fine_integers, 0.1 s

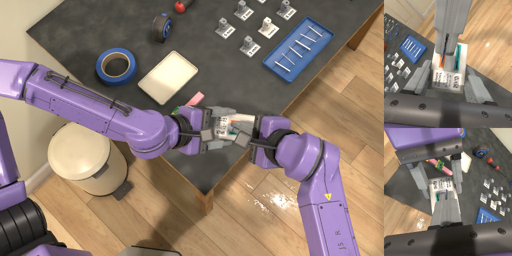R 540 153 187, -3 73 -68, 60 56 57, 1. L 529 186 144, 78 -23 -59, -60 -56 -57, 59. Camera 314 -30 910, 18 32 -93, 79 -61 -5
53984,15269,18694,-8199,-25224,-10754,146,52893,18645,14372,-22508,13338,-12864,5949

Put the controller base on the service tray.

53978,15688,18326,-8875,-25756,-10342,0,52908,18656,14354,-22508,13334,-12869,4931
